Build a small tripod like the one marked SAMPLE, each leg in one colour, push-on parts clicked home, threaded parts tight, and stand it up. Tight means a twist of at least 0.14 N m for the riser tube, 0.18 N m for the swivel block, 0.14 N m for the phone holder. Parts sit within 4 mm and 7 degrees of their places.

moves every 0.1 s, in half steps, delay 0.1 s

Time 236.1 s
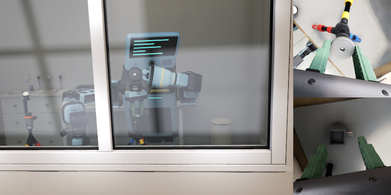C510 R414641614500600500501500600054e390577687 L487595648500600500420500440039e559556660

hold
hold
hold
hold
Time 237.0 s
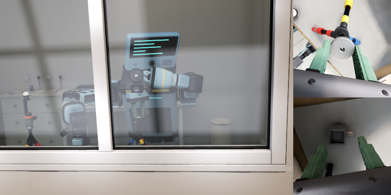C510 R414641614500600500501500600054e390577687 L487596648500600500420500440039e560557660

L496520505501500502500
L500518500
L500514500
hold
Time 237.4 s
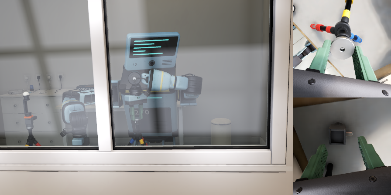C510 R414641614500600500501500600054e390577687 L485600650499600500420500440039e559559659

hold
hold
L500494500
L500482500
L500470500
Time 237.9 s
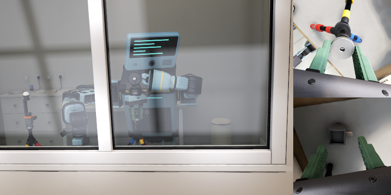C510 R414641614500600500501500600054e390577687 L485600650500600500420500440039e559559659

L500468500
L500480500
hold
hold
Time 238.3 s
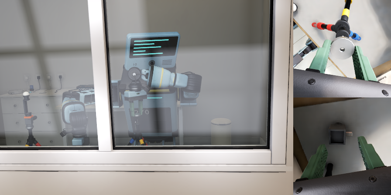C510 R414641614500600500501500600054e390577687 L485594650499600500420500440039e558556660

L514506483e512496500
L524510469499500498500
L519506476
L507502492
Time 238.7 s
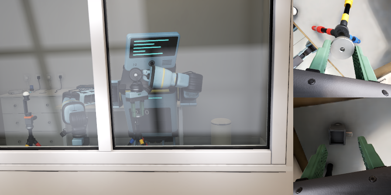C510 R414641614500600500501500600054e390577687 L487595647500600500420500440039e561556660

hold
hold
L486506517
L476512531
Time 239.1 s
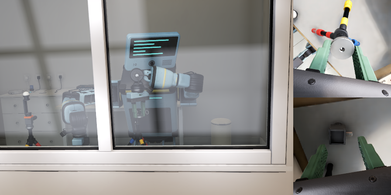C510 R414641614500600500501500600054e390577687 L488596645500600500420500440039e561556660

L479516525
L492520511501500502500
L499520503
L502516499
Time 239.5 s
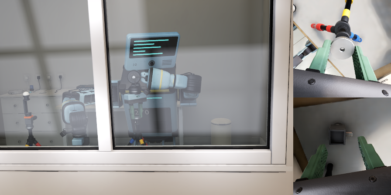C510 R414641614500600500501500600054e390577687 L484599650500600500420500440039e559558660

hold
L500508500
hold
hold
L500494500
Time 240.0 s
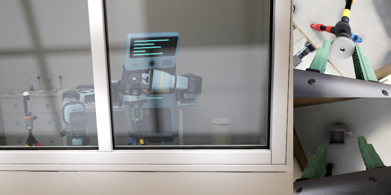C510 R414641614500600500501500600054e390577687 L485600650499600500420499440039e559559659

L500482500
L500470500
L500470500
L498480501
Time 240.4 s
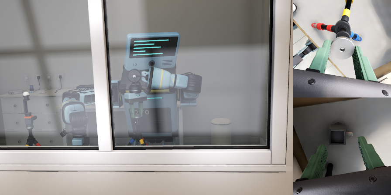C510 R414641614500600500501500600054e390577686 L485596650500600500420500440039e559557660

hold
hold
hold
L514506481
L526510465
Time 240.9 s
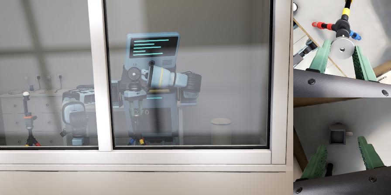C510 R414641614500600500501500600054e390577687 L485594650499600500420500440039e558556660

L521508472
L509502491499500498500
hold
hold
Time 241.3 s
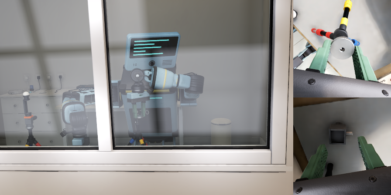C510 R414641614500600500501500600054e390577687 L488596645500600500420500440039e561557660

hold
hold
L487506514
L479512528501500502500
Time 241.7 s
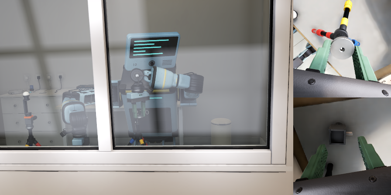C510 R414641614500600500501500600054e390577687 L488596646500600500420500440039e561557660

L483518523
L493518508
L498518501e502502499
L500516500
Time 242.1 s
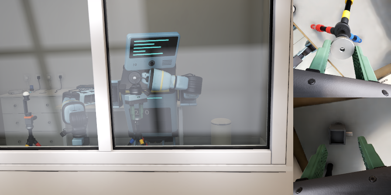C510 R414641614500600500501500600054e390577687 L485599649500600500420500440039e559559659

hold
L500504500
hold
hold
R496502497500512500500 L500508500
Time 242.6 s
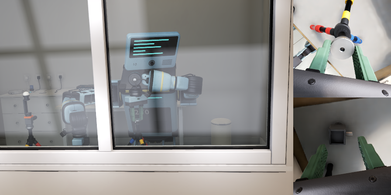C510 R414641614500600500501500600054e390577687 L485601649500600500420500440039e560559659

R493504495500524500500 L500516500
R492508493500530500500 L500518500
R493508492500530500500 L500512500
R494516494500522500500 L500508500
